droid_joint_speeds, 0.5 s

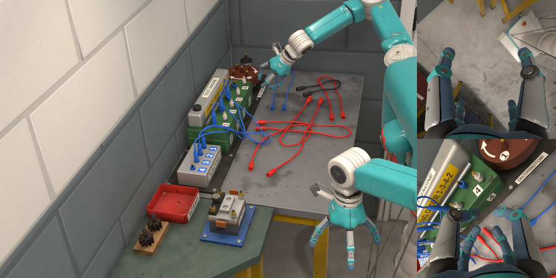R joints 64 108 -76 116 65 -43 -118, 466 -547 936, 59 -19 -78, -73 27 -62, 36, tips 0 -25 123, 25 0 123, 0 25 123, -25 0 123. L joints 120 97 -110 132 -71 78 -39, 328 346 984, 0 -1 -100, -1 -100 1, 126, tips 0 73 123, 73 0 123, 0 -73 123, -73 0 123. Torso joints 387. Base. Camera 528 1243 1881, 8 -83 -55, -100 -4 -9

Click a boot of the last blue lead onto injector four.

[0.03, -0.32, -0.02, -0.85, 1.16, -0.63, -0.35, 0.72, 0.000, 0.000, 0.000, 0.000, 0.000, 0.000, 0.000, 0.000, 0.000, 0.000, 0.000, 0.000, 0.00, 0.00, 0.00, 0.00, 0.00, 0.00, 0.00, 0.00, 0.000, 0.000, 0.000, 0.000, 0.000, 0.000, 0.000, 0.000, 0.000, 0.000, 0.000, 0.000, 0.000, 0.000, 0.000, 0.000]
